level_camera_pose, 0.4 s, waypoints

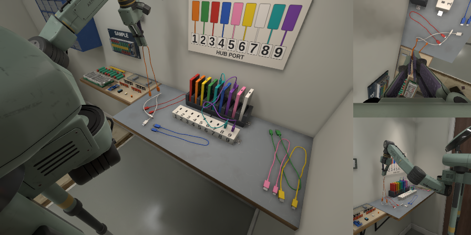R -163 222 772, 15 97 22, -33 25 -91, 3. Base. Camera 534, -3 66 75, 100 4 0
R459555443515597522467525409003 B500500500

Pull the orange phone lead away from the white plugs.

R459555443515597522467525409006
